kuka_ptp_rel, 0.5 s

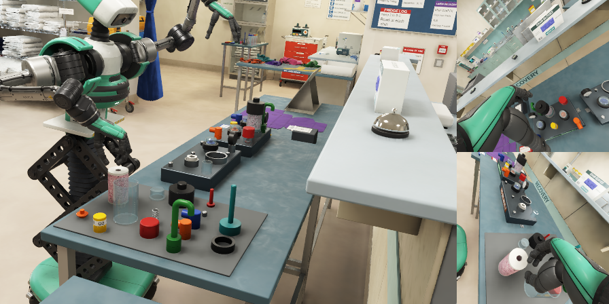R joints 111 125 -100 124 110 -69 -45, 298 -432 139, 2 1 -100, 76 64 2, 16, tips 16 33 123, 23 63 125, 6 64 124, -10 40 64, -21 39 58. L joints 117 60 -59 107 87 -109 44, 426 252 447, 0 0 -100, -100 0 0, 96, tips 15 12 123, 21 -106 124, 4 -106 125, -13 -107 122, -28 -104 102. Torso joints 273. Base. Camera 818 -1459 575, -18 93 -33, 97 21 8

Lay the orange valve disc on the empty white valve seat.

R: PTP_REL {A1 -1.41, A2 7.46, A3 -5.85, A4 -7.88, A5 -2.66, A6 5.88, A7 -5.38}
R: GRIP(24.3)
R: SET_thumb({thumb_x -0.4, thumb_y -4.7, thumb_z 1.2})
R: SET_index({index_x 0.1, index_y 2.7, index_z 0.7})
R: SET_middle({middle_x 0.5, middle_y 2.5, middle_z 0.6})
R: SET_ring({ring_x -0.4, ring_y -0.2, ring_z 3.0})
R: SET_little({little_x -0.1, little_y -0.2, little_z 1.6})
L: PTP_REL {A1 0.16, A2 -0.19, A3 0.16, A4 -0.26, A5 -0.02, A6 -0.23, A7 -0.08}
SET_torso({t1 -1.5})
